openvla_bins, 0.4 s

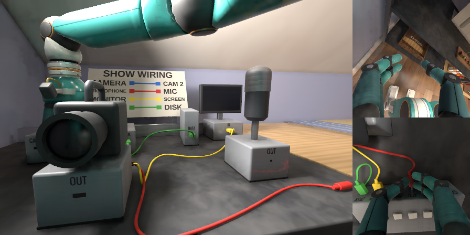R -243 59 369, 0 99 12, -97 3 -24, 5, tips 0 -12 145, 12 9 146, -12 11 146. L -272 392 10, -7 62 78, 73 -50 46, 40, tips 0 29 145, 12 -28 146, -12 -28 146. Base. Camera 938, 0 -99 -12

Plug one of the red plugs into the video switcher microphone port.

128 128 129 128 128 128 0 128 127 128 128 129 128 128 129 128 128 128 128 128 128 128 80 128 128 128 128 128 128 128 128 128 128 128 128
